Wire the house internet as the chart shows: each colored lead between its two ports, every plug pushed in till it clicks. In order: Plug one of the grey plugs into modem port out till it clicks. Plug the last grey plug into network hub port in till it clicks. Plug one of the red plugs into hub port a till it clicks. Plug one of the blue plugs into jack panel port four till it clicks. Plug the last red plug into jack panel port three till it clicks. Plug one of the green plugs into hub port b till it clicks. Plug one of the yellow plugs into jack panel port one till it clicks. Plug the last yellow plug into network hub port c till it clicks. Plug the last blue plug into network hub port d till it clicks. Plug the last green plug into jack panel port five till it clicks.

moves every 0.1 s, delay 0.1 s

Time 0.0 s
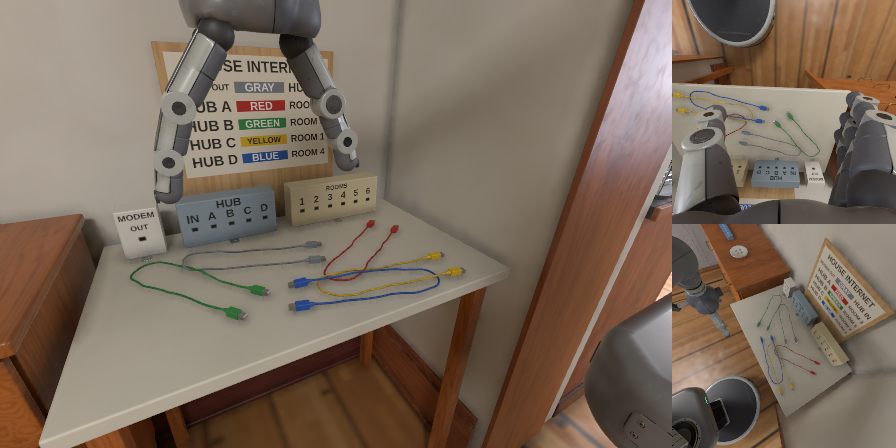C525 R484518328500600500411500455152t500408676i530590678m500590678r470590678e580429311

hold
B502500504
B507500516
B514500532
R499500500 B520501547
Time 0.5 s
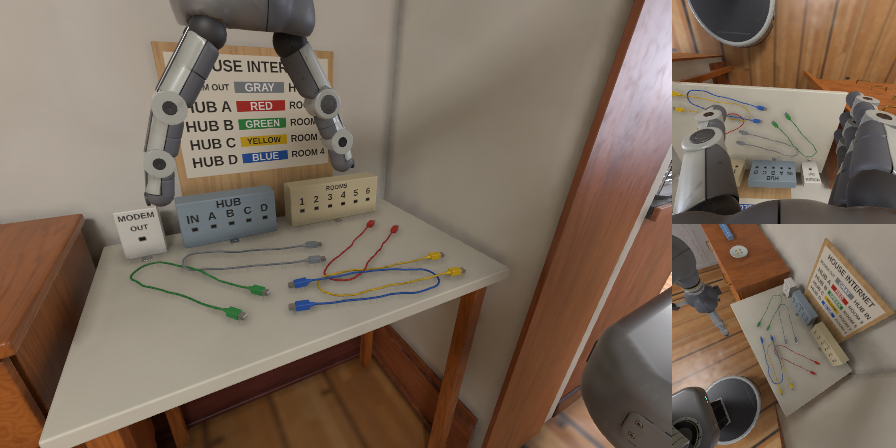C525 R481517324500600500413500450152t500408676i530590678m500590678r470590678e577429312

R499500499 B525501558
B528502564
B530502568
B530502568
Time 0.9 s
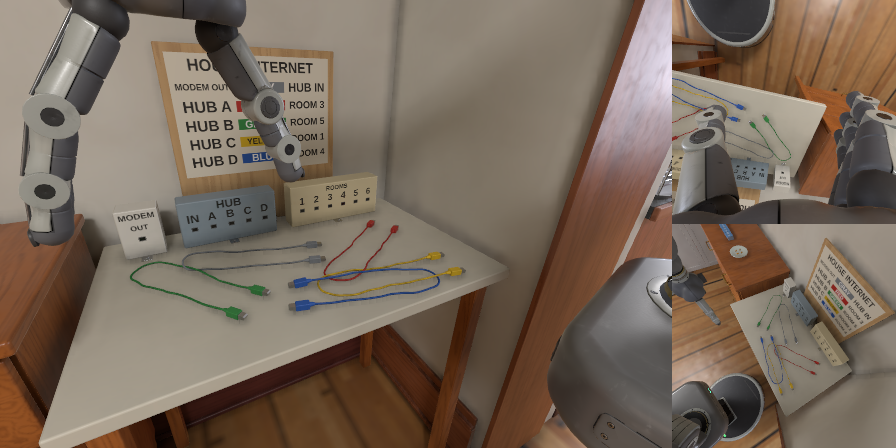C525 R470517310500600500423500437152t500408676i530590678m500590678r470590678e569429315

B528502564
B524501556
B519501544
B514501532
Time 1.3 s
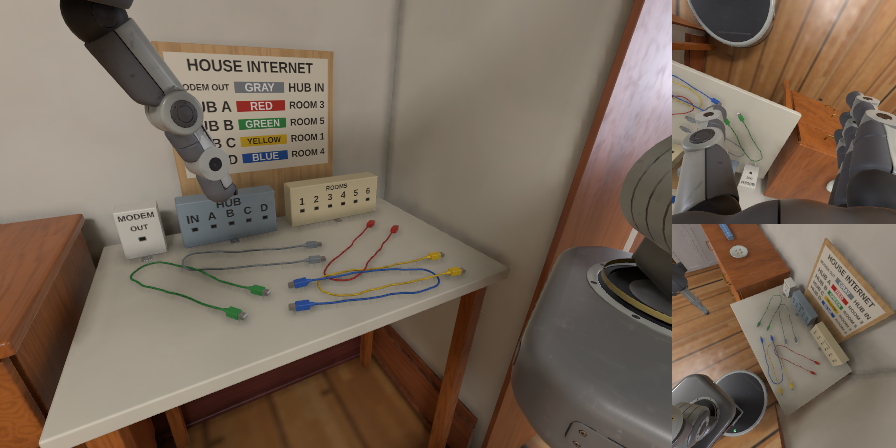C525 R461518292500600500437500422152t500408676i530590678m500590678r470590678e555429316

B507500517
R500500502
hold
hold
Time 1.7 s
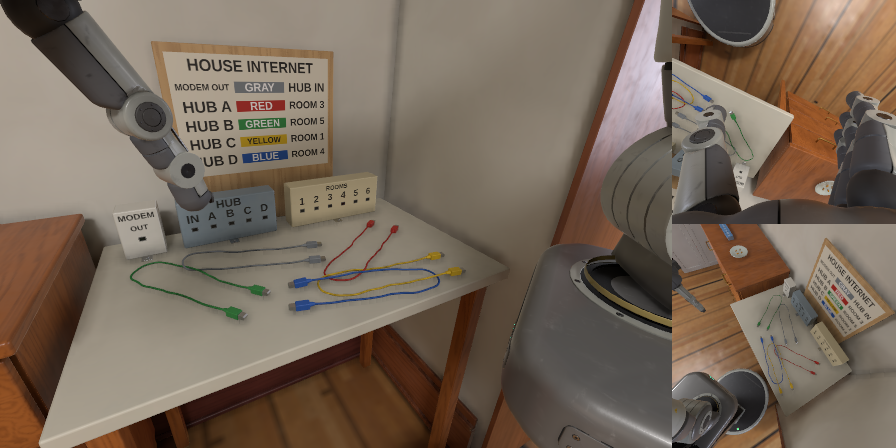C525 R460518289500600500439500421152t500408676i530590678m500590678r470590678e553429316

R500500500
hold
hold
hold
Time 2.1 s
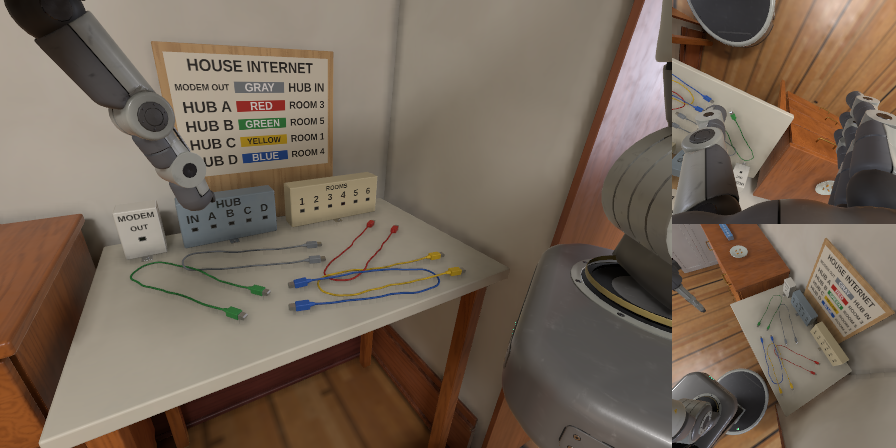C525 R460518289500600500439500421152t500408676i530590678m500590678r470590678e553429316

hold
R500502500
R500508500e500509500
R500517500e500518500
R500523500e500522500
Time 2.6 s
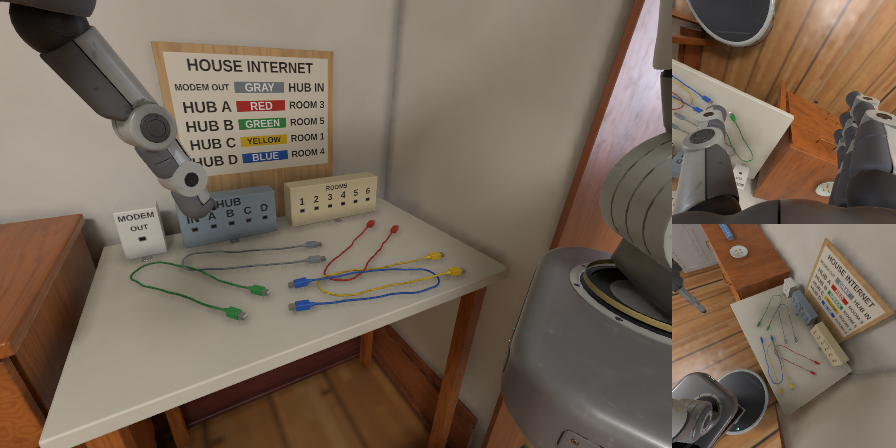C525 R460520289500600500439500421152t500408676i530590678m500590678r470590678e553431316

R500526500e499521500
R501523500e500520500
R501520500e500520500
R500519500e500520500
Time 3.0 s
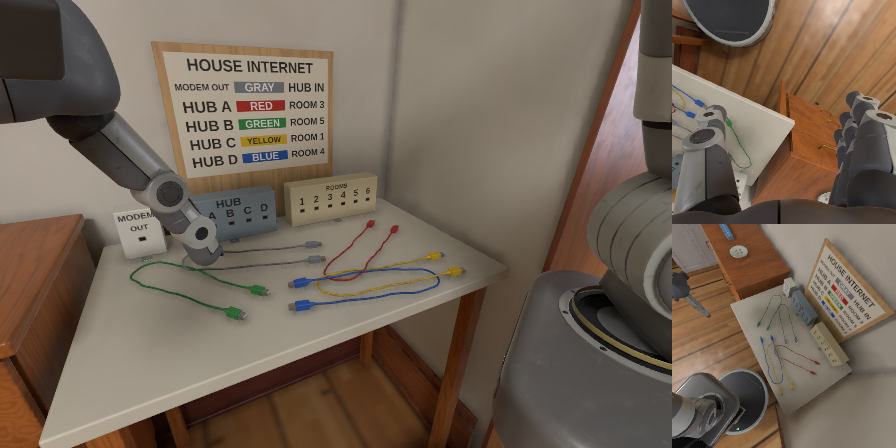C525 R460532289500600500439500421152t500408676i530590678m500590678r470590678e553443316

R500519500e500520500
R500518500e501520500
R500513501e502519500
R500505501
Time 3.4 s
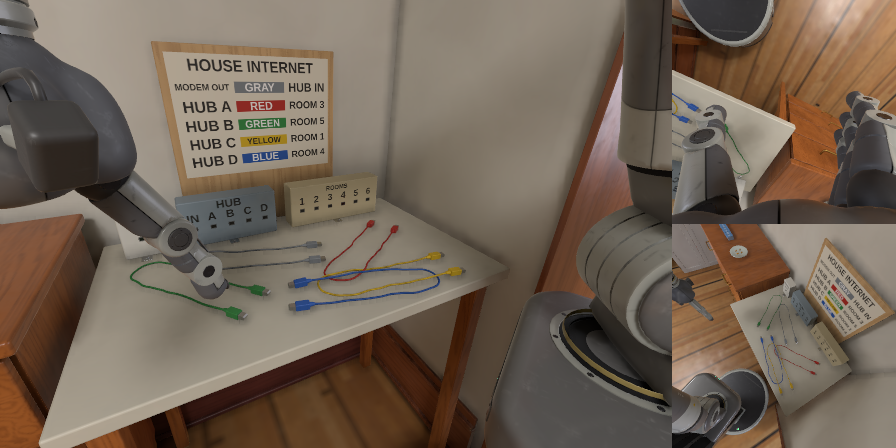C525 R460540289500600500439500421152t500408676i530590678m500590678r470590678e553451316

hold
hold
hold
hold
hold
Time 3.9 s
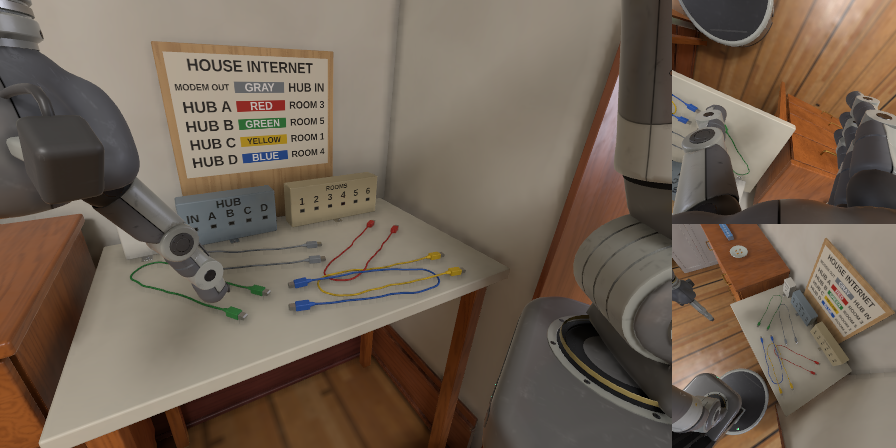C525 R460540289500600500439500421152t500408676i530590678m500590678r470590678e553452316

Ri500506497r500506497
Ri500517492r500517492
Ri500524487r500524487
Ri500526483r500526483
Ri500518486r500518486
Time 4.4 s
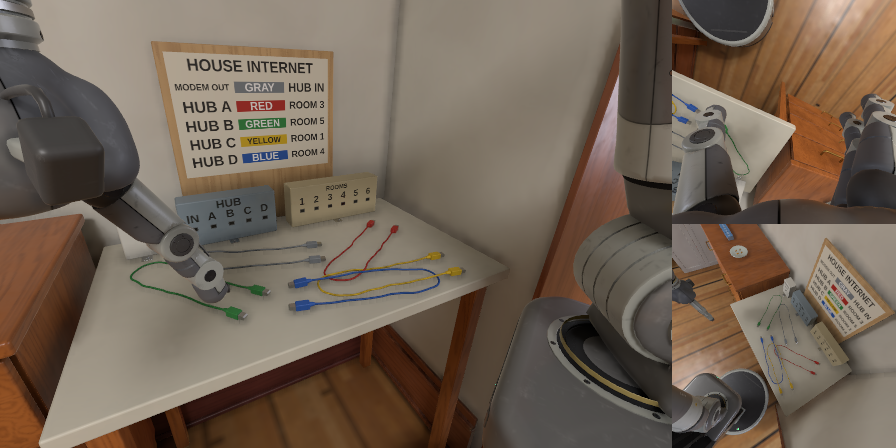C525 R460540289500600500439500421152t500407676i530610668m500590678r470610668e553452316

Ri500511491r500511491
hold
hold
R501496502500506500500t500504500m500496500
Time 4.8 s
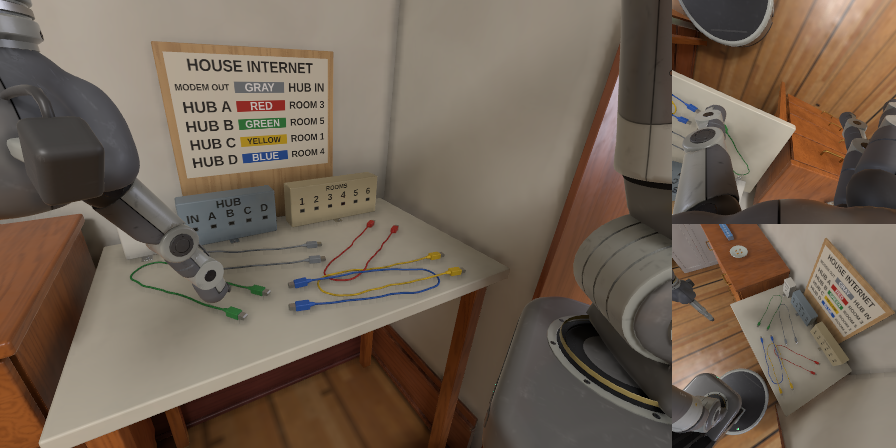C525 R460540289500600500439500421152t500407676i530625656m500590678r470625656e553452316

R501493505499513499500t500512500m500488500
R502493512498519499500t500511500m500489500
R503496520497525499500t500510499m500490499
R505500526497530499500t500508499m500490499
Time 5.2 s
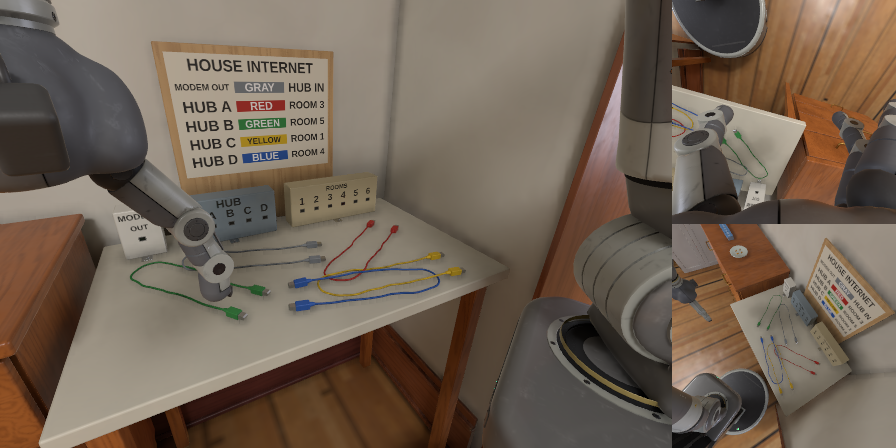C525 R461537294501600497419499441134t500420676i530625656m500577678r470625656e556451316

R506503530497532499500t500507500m500489500
R506505532497533499500t500507500m500488500
R506506533496533499500t500507500m500488500
R506507534496533500500t500507500m500488500
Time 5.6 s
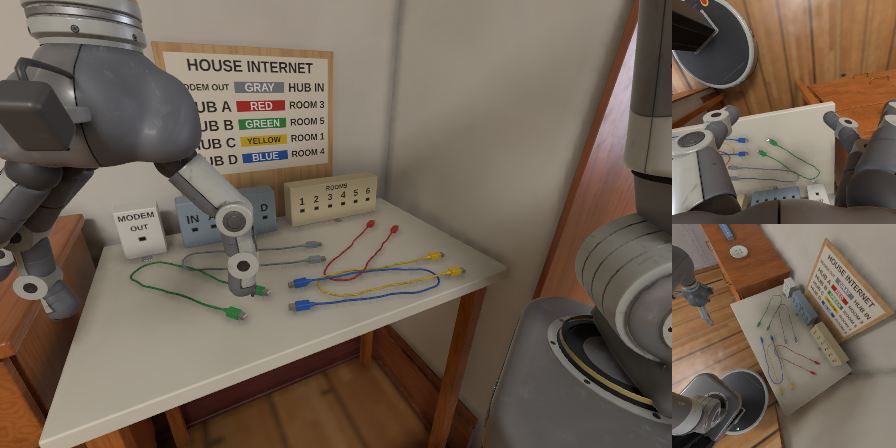C525 R463539306500600493402499482114t500427676i530625656m500564678r470625656e559450317

R506508534497533501500t500508499m500488500
R506508534498533501500t500508499m500488500
R506508533497533501500t500509500m500488495
R507509533497533502500t500509500m500488489
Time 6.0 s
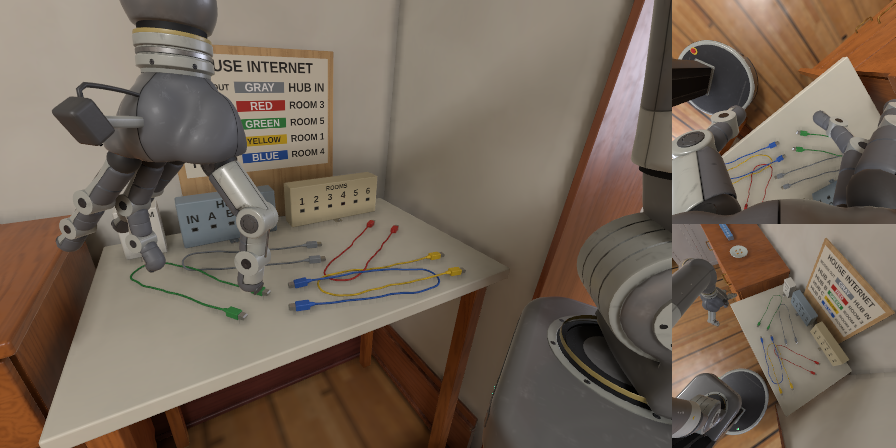C525 R466543323493599489408498539087t500437676i530625656m500547677r470625656e565449319

R507509534498533503500t500510500m500487483
R507509533499533503500t500510500m500489488
R507510533499533503500t500510499m500489493
R507510533499533503500t500512492m500492498
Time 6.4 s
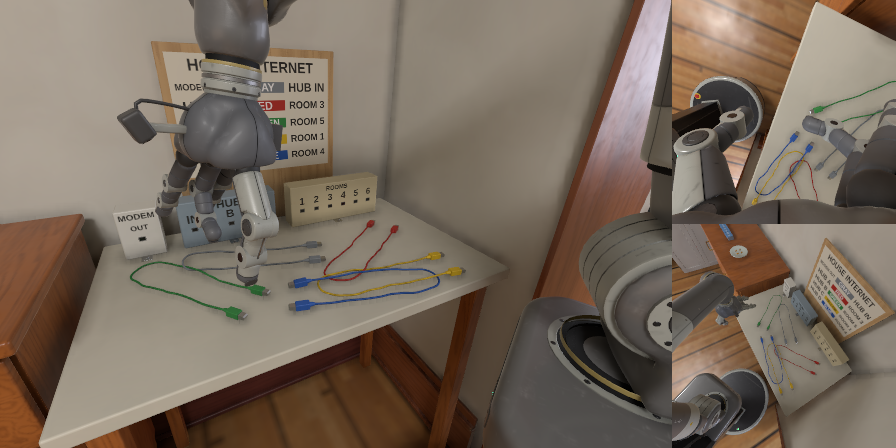C525 R468547338484598492440497580060t500448676i530625656m500531661r470625656e570448319

R507510533499534503500t500512487
R506510533500533503500t500512484
R506510532500533503500t500511489
R507510532501533504500t500508494
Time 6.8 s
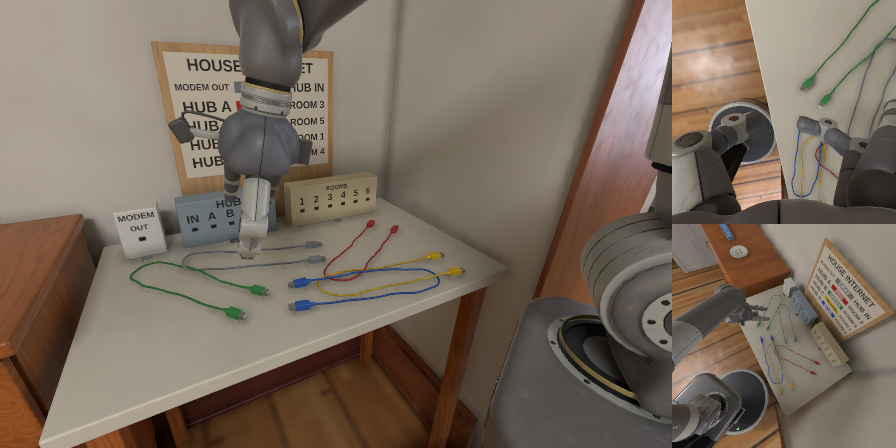C525 R471552353477597501488496599038t500465660i530625656m500526660r470625656e572448319

R507510533502533504500t500507498
R506510532502533503500t500499503m500499500
R506511531502534503500t500499502i500496503m500492497r500496503
R506511532502534503500t500503500i500499500m500499500r500499500
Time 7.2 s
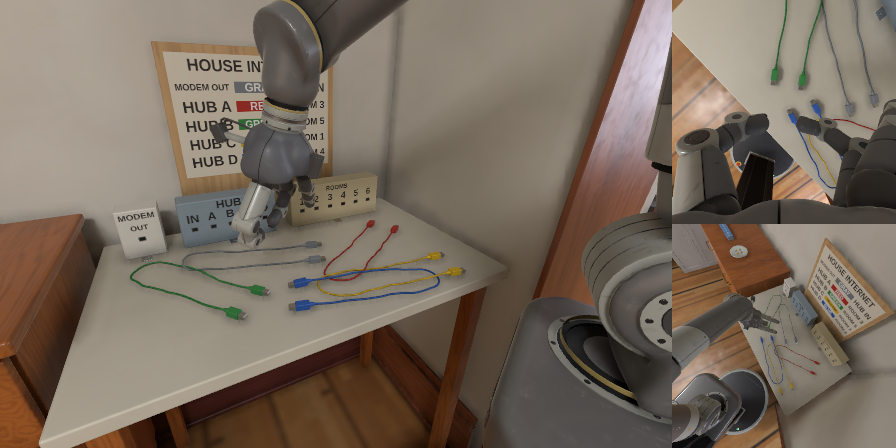C525 R473557368476596515539495592033t500468659i530624657m500524659r470624657e571448320

R507511531503533502500i500501499m500502501r500501499
R506511531503533502500
R506511531504534502500
R506511531504534501500
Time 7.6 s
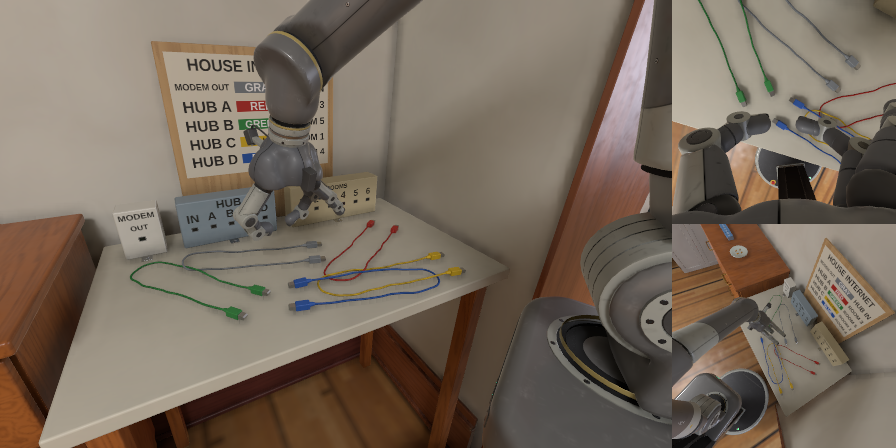C525 R476561380483595527575495566031t500472658i530625656m500525660r470625656e567449322

R506512532504534501500
R505512531504533501500
R506512531504533500500
R506512531504534499500
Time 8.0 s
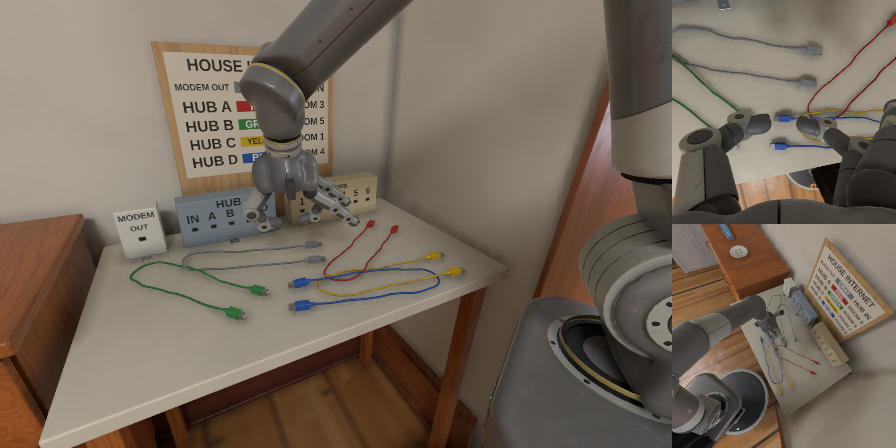C525 R479566395499593537598494520031t500472658i530625656m500526660r470625656e556452327

R505513531504534499500
R505513531504533499500
R505513530504533498500
R505514530504533498500
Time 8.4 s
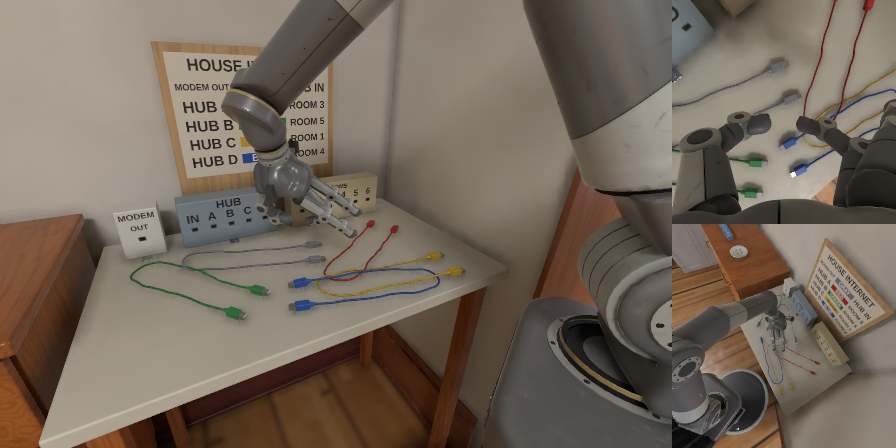C525 R482572409520591537594492468031t500472658i530625656m500526660r470625656e541459333

R505515530503533498500
R506516531502533498500
R505517530502533497500e458544518
R504519527502531497500e457549513
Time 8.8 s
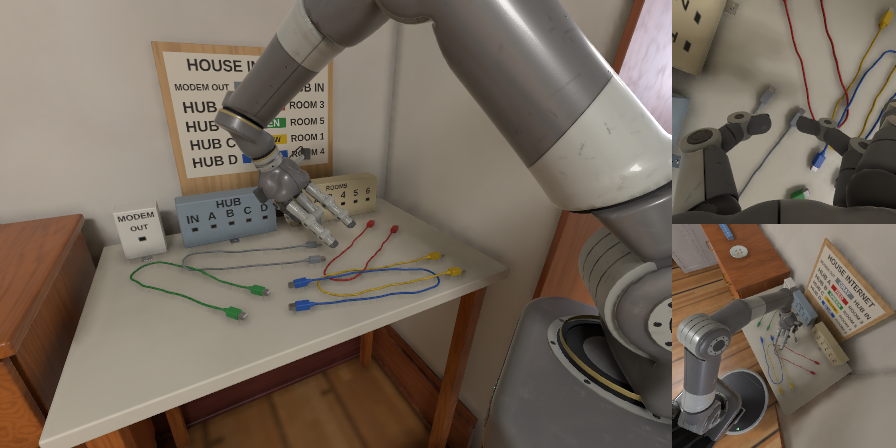C525 R485579424542588522560491420031t500472658i530625656m500526660r470625656e519478344

R502519522502527497500e465549514
R503517516501521498500e475541513
R502516510501514499500e483531509
R500509504501507499500e492516504
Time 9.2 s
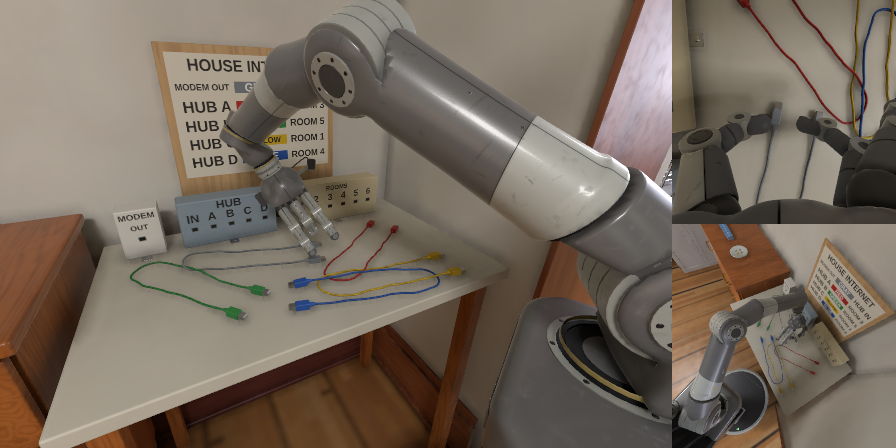C525 R486586430550586508531491405031t500472658i530625656m500526660r470625656e508494349

hold
R501500500
hold
hold
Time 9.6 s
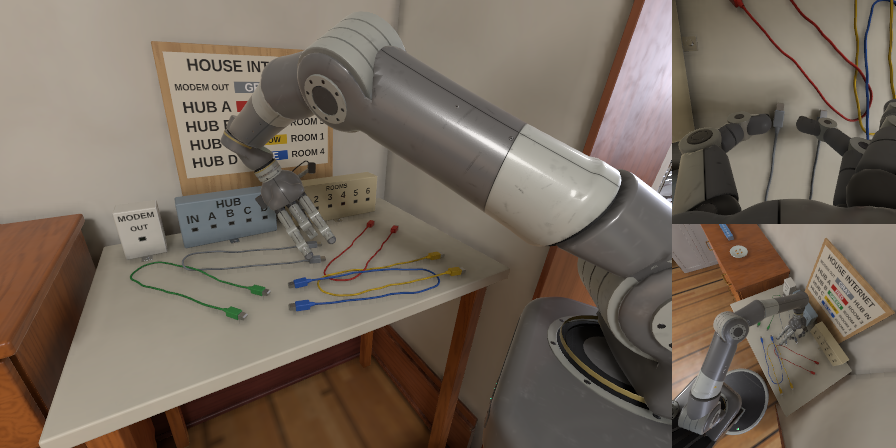C525 R486588431551586507527491404031t500472658i530625656m500526660r470625656e506498350

hold
hold
R497511500500499501500
R495522500e492513498
R496524500500499500500e489517497
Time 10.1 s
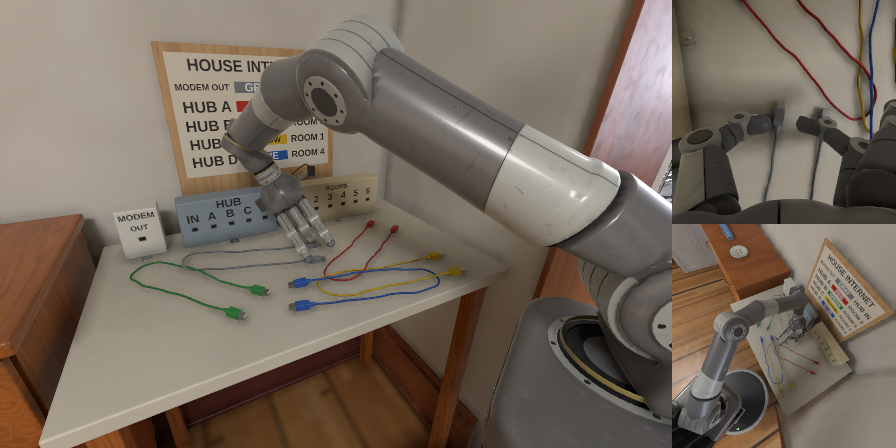C525 R485591431550586507528492404031t500472658i530625656m500526660r470625656e506499350

R497519500e492513497
R500512500e495508498
R500508500e497505498
R500505500
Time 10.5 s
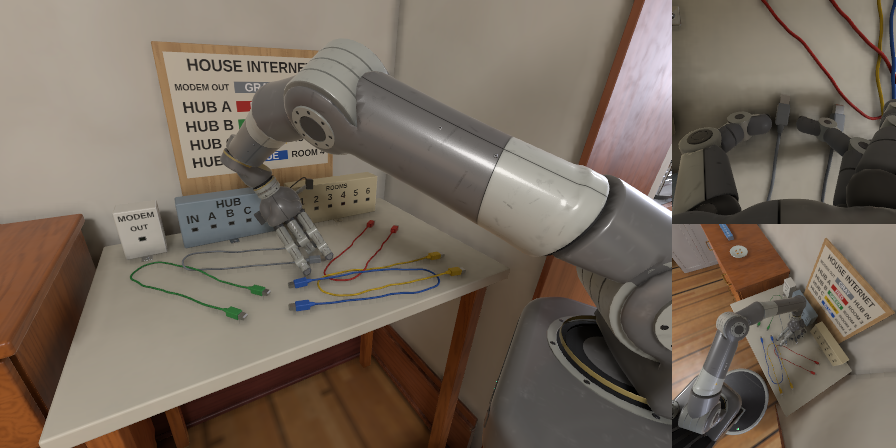C525 R484598431550586508529492405030t500473657i530625656m500526660r470625656e502505349

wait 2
Rt500498502
Rt500501502m500496500
Rt500509502m500488500
Rt500510502
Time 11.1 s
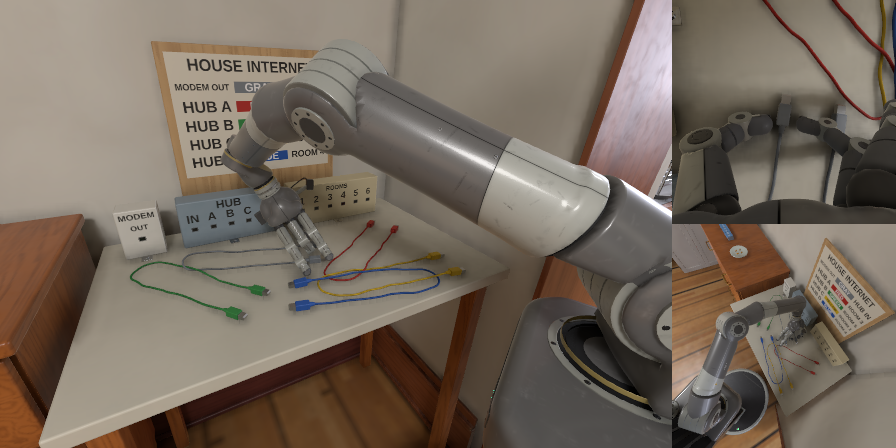C525 R484598431550586508529493405026t500474657i530625656m500524660r470625656e502505349

Rt500509501m500494500
Rt500497500i500499501m500497498r500499501
Rt500502497i500495504m500487492r500495505
R501504498t500509494i500493506m500477485r500493506
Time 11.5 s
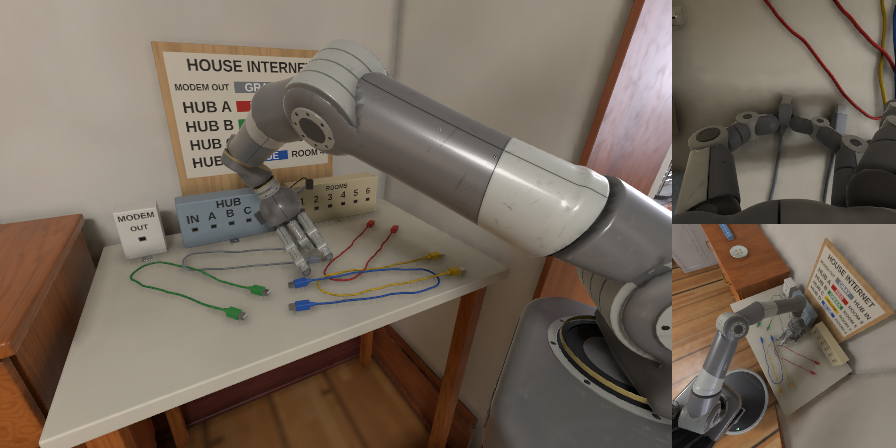C525 R484599431550586508529492405013t500480657i530624657m500516660r470625657e502505349

Rt500514492i500492506m500474482r500493506
Ri500492506m500476484r500493506
Rt500516492i500492506m500473483r500492506
Ri500492505
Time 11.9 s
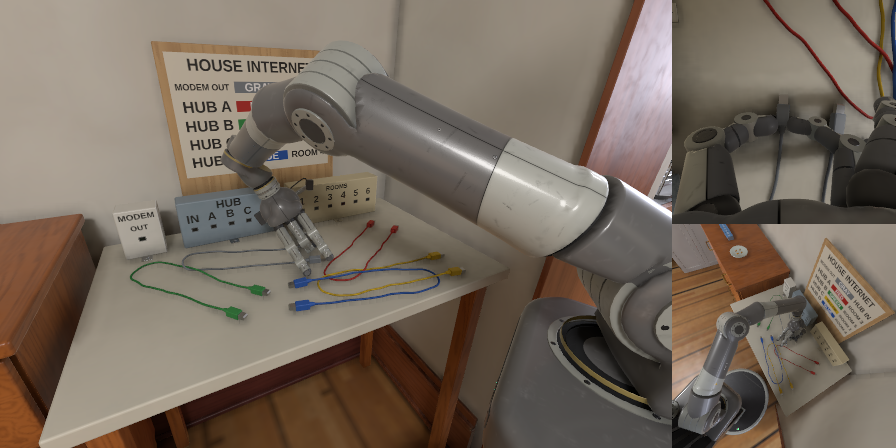C525 R484599431550586507529491405010t500481655i530615664m500514659r470623659e502505349

Ri500492505m500474484r500492506
Rt500514493i500492505m500475484
Rt500513494i500492505m500477486r500492506
Rt500512495i500492505m500479487
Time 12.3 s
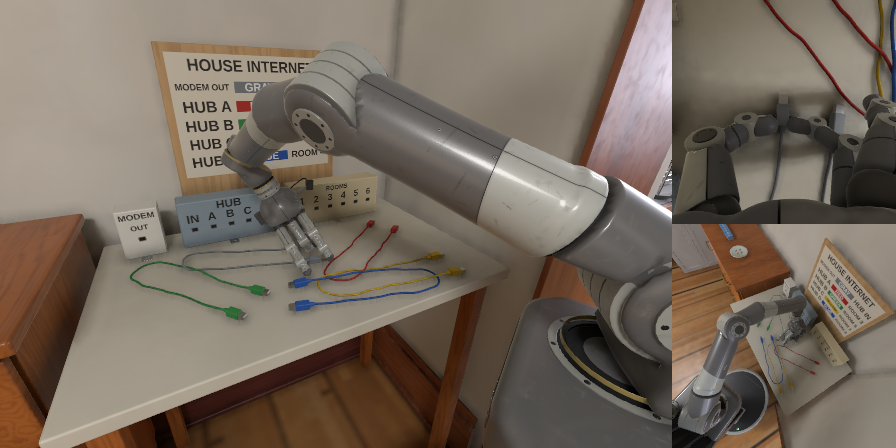C525 R484599431550586507529491405010t500480656i530605671m500513659r470621660e502505349

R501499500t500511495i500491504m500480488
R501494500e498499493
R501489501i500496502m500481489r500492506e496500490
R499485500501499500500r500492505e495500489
